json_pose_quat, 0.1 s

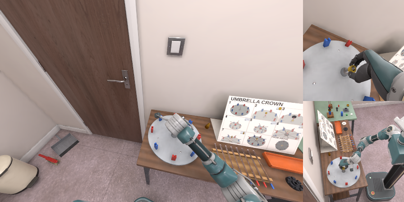R 512 7 82, 1 0 -100, 97 -23 1, 17, tips 15 31 124, 24 61 125, 6 63 125, -10 42 56, -22 42 51. Base. Camera 132 27 638, 70 26 -67, 34 -94 0
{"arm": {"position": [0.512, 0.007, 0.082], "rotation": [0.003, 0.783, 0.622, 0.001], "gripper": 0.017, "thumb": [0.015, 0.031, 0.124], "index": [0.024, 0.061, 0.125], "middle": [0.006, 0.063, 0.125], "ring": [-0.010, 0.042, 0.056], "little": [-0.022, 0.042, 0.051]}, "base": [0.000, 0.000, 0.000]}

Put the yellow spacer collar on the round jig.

{"arm": {"position": [0.512, 0.008, 0.067], "gripper": 0.002, "thumb": [0.017, 0.048, 0.119], "index": [0.022, 0.051, 0.122], "middle": [0.005, 0.055, 0.121], "ring": [-0.011, 0.042, 0.056]}}
